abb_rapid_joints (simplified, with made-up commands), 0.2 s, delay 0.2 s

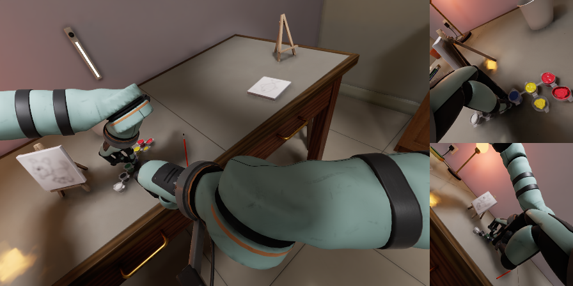R joints 118 24 -74 112 -153 44 -131, 406 253 102, 9 52 -85, 14 84 53, 0, tips 18 37 68, 15 40 104, 5 37 62. L joints -22 125 38 113 -133 121 -59, 486 451 20, 15 8 -99, 48 -88 0, 0, tips 12 -32 105, 14 -43 105, 5 -37 58. Torso joints 43. Camera 310 45 365, 58 43 -69, 42 -89 -20
T_ROB_R: MoveAbsJ [117.8,24.5,-73.7,111.6,-153.0,44.0,-131.2], v10, fine, tool0;
T_ROB_R: g_MoveTo 0.0;
T_ROB_R: Set_thumb [17.9,37.0,67.5];
T_ROB_R: Set_index [14.5,39.6,104.2];
T_ROB_R: Set_middle [5.1,36.8,62.4];
T_ROB_L: MoveAbsJ [-21.5,124.6,37.8,112.6,-133.3,120.6,-59.2], v10, fine, tool0;
T_ROB_L: g_MoveTo 0.0;
T_ROB_L: Set_thumb [12.3,-31.7,105.2];
T_ROB_L: Set_index [14.2,-42.7,105.3];
T_ROB_L: Set_middle [4.8,-37.1,58.1];
Set_torso [42.9];

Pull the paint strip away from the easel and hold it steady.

T_ROB_R: MoveAbsJ [117.8,24.3,-73.8,111.3,-153.1,43.9,-131.3], v20, fine, tool0;
T_ROB_R: Set_thumb [17.8,37.1,67.6];
T_ROB_R: Set_index [14.2,39.4,105.0];
T_ROB_R: Set_middle [5.0,36.1,62.3];
T_ROB_L: MoveAbsJ [-18.0,117.8,38.1,122.2,-143.2,118.6,-67.6], v200, fine, tool0;
T_ROB_L: Set_thumb [13.6,-39.9,102.8];
T_ROB_L: Set_index [14.7,-39.5,103.8];
T_ROB_L: Set_middle [4.8,-37.1,58.0];
